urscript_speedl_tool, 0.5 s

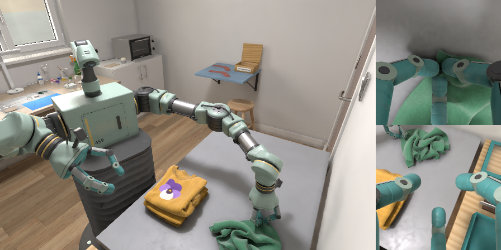R -199 393 406, 81 56 -15, -43 42 -80, 45, tips 0 -31 147, 26 15 147, -26 16 147. L 245 691 514, 5 100 -5, 93 -6 -36, 6, tips 0 13 141, 8 -3 139, -10 -4 139. Base. Camera 1483, -1 50 87, 100 2 0

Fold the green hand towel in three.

speedl(in_tool([0.000, -0.001, 0.000, 0.00, 0.00, 0.00]), a=5) # right
rq_move(174) # right
set_thumb([0.000, 0.000, 0.000]) # right
set_index([0.000, 0.000, 0.000]) # right
set_middle([0.000, 0.000, 0.000]) # right
speedl(in_tool([0.000, 0.001, 0.003, 0.00, 0.00, 0.00]), a=5) # left
rq_move(255) # left
set_thumb([0.000, -0.001, 0.005]) # left
set_index([0.003, -0.002, 0.007]) # left
set_middle([-0.005, -0.004, 0.008]) # left
set_base([0.000, 0.000, 0.000])
